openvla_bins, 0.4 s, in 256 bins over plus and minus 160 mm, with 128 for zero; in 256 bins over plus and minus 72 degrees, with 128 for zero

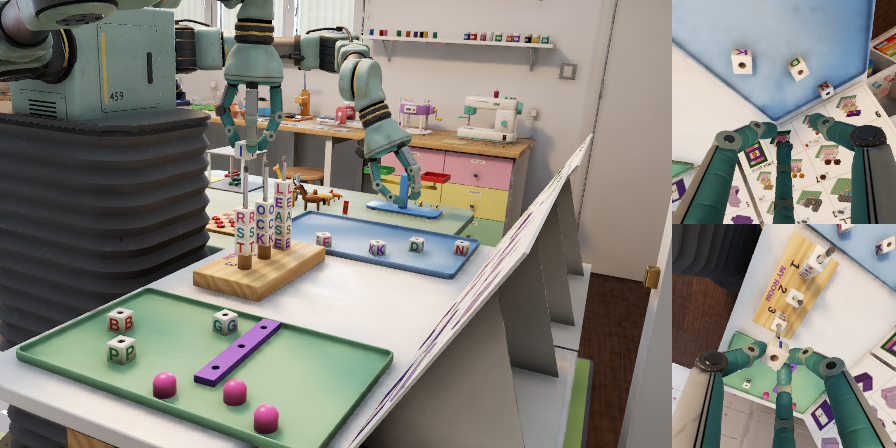R -132 -131 961, -6 96 28, 90 17 -40, 21, tips 0 -30 148, 10 7 148, -11 7 148. L 139 -56 1166, 39 92 2, 45 -21 87, 34, tips 0 40 147, 15 -9 147, -15 -9 147. Base. Camera 395, 5 -96 -28

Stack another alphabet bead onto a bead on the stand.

128 128 128 128 128 128 12 128 128 128 128 128 128 128 128 128 181 160 154 129 128 128 61 128 128 128 128 128 128 128 128 128 128 128 128
